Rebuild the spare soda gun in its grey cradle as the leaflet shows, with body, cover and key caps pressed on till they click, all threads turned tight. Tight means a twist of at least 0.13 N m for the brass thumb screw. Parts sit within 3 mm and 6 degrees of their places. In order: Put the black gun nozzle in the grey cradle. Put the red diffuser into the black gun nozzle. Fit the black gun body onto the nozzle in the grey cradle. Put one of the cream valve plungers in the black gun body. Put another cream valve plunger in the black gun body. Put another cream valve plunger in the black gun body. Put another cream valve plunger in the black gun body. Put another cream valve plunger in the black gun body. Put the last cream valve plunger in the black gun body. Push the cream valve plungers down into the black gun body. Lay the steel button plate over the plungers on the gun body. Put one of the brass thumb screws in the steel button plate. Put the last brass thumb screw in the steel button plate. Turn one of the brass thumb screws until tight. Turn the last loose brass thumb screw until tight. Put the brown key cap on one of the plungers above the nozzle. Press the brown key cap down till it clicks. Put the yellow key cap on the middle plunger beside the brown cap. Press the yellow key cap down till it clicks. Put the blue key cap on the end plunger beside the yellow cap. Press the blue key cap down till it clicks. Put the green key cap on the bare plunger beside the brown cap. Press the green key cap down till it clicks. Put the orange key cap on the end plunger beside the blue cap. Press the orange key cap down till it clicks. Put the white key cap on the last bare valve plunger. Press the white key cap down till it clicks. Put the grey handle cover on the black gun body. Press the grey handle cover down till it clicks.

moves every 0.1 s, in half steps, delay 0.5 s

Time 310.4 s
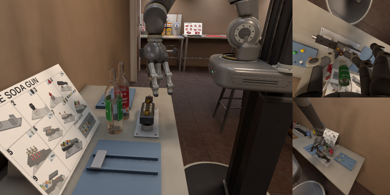C523 R506567449502600496539495408012t500481675i530595676m500516677r470595676e565419464

R498512485
R499506496
hold
R502500501
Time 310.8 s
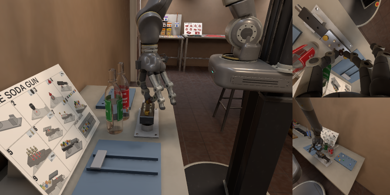C523 R502574433504600497567494426012t500481675i530595676m500516677r470595676e552424462

hold
hold
hold
hold
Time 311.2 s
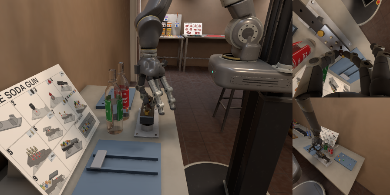C523 R501576430504600496567495426012t500481675i530595676m500516677r470595676e548426460

R503502503499500498500
R507504504497500497500
R505508505497500497500
R503510505
R501510502
R502508501
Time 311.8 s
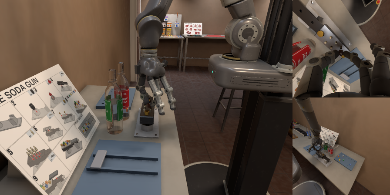C523 R502576430504600496567495426012t500481675i530595676m500516677r470595676e548426460

R502506501
R500506500
R500506500
R500506500
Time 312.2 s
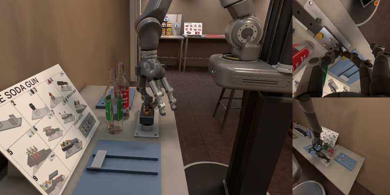C523 R503578431506600494567492426012t500481675i530595676m500516677r470595676e546427462

hold
hold
R500500500
hold
